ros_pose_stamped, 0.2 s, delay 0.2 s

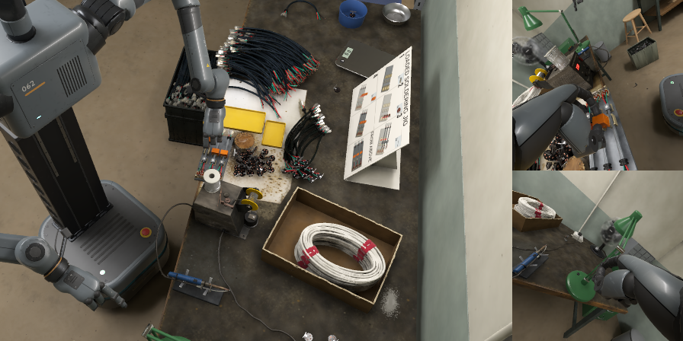R 519 -267 959, 27 5 -96, 94 18 27, 0, tips 35 77 94, 30 110 121, 6 40 64, -13 37 60. L 311 362 812, 0 0 -100, -64 77 1, 5, tips 17 -31 107, 25 -60 109, 6 -44 64, -13 -42 57. Base. Camera 1079 -408 2322, -32 44 -84, 76 64 4
right_pose: {position: {x: 0.5194, y: -0.2674, z: 0.9587}, orientation: {x: 0.630, y: 0.765, z: 0.105, w: 0.087}}
right_gripper: {position: 0.0000}
right_thumb: {thumb_x: 0.0355, thumb_y: 0.0773, thumb_z: 0.0944}
right_index: {index_x: 0.0295, index_y: 0.1099, index_z: 0.1209}
right_middle: {middle_x: 0.0056, middle_y: 0.0403, middle_z: 0.0642}
right_ring: {ring_x: -0.0130, ring_y: 0.0374, ring_z: 0.0596}
left_pose: {position: {x: 0.3114, y: 0.3616, z: 0.8125}, orientation: {x: 0.340, y: -0.941, z: -0.002, w: 0.001}}
left_gripper: {position: 0.0048}
left_thumb: {thumb_x: 0.0170, thumb_y: -0.0309, thumb_z: 0.1072}
left_index: {index_x: 0.0251, index_y: -0.0600, index_z: 0.1086}
left_middle: {middle_x: 0.0056, middle_y: -0.0445, middle_z: 0.0636}
left_ring: {ring_x: -0.0135, ring_y: -0.0420, ring_z: 0.0569}
base: {forward: 0.0000, left: 0.0000, turn_left: 0.000}

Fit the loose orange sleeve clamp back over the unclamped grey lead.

right_pose: {position: {x: 0.5193, y: -0.2672, z: 0.9589}, orientation: {x: 0.630, y: 0.765, z: 0.105, w: 0.088}}
right_thumb: {thumb_x: 0.0352, thumb_y: 0.0775, thumb_z: 0.0948}
right_index: {index_x: 0.0295, index_y: 0.1093, index_z: 0.1205}
right_middle: {middle_x: 0.0056, middle_y: 0.0407, middle_z: 0.0647}
right_ring: {ring_x: -0.0128, ring_y: 0.0371, ring_z: 0.0596}
left_pose: {position: {x: 0.3139, y: 0.3470, z: 0.7993}, orientation: {x: 0.344, y: -0.939, z: 0.001, w: -0.001}}
left_gripper: {position: 0.0000}
left_thumb: {thumb_x: 0.0183, thumb_y: -0.0379, thumb_z: 0.1047}
left_index: {index_x: 0.0241, index_y: -0.0530, index_z: 0.1048}
left_middle: {middle_x: 0.0056, middle_y: -0.0445, middle_z: 0.0635}
left_ring: {ring_x: -0.0132, ring_y: -0.0413, ring_z: 0.0573}
